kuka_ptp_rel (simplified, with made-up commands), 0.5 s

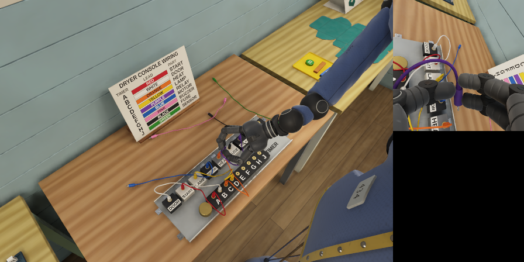R joints 46 83 -103 144 19 -33 106, 495 -246 226, 70 44 -57, 72 -50 49, 5, tips 0 -15 158, 15 8 160, -15 15 160. Torso joints 895. Base. Camera 307 243 1031, 31 -52 -80, -87 -49 -2

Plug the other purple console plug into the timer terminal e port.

PTP_REL {A1 -14.76, A2 -5.11, A3 -10.74, A4 -8.74, A5 35.53, A6 28.27, A7 7.85}
GRIP(0.0)
SET_base({forward 0.1, left 0.0, turn_left 0.05})
